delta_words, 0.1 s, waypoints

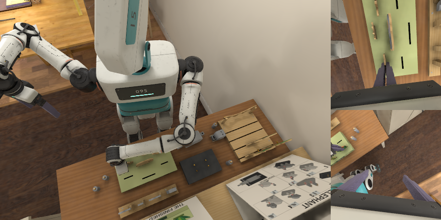R -520 688 336, 0 100 0, -94 0 34, 128. L -192 973 146, 0 100 0, 36 0 -93, 5. Base. Camera 1008, 2 90 44, 100 -3 0

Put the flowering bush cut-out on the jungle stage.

R right 0 tipaway 0 L right 0 tipaway 0 open 7 B500500500
